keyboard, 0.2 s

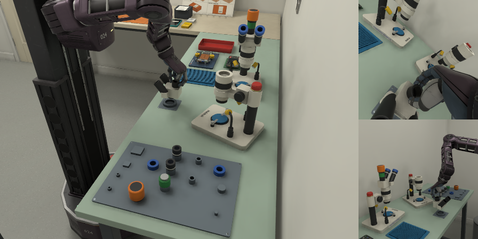R -12 543 1007, -15 99 6, 93 16 -32, 25, tips 13 20 104, 20 58 105, 5 58 105, -8 36 47, -18 35 43. Base. Camera 651, 0 59 81, 100 0 0

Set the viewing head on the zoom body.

> d18 r36 s11 e6 x15
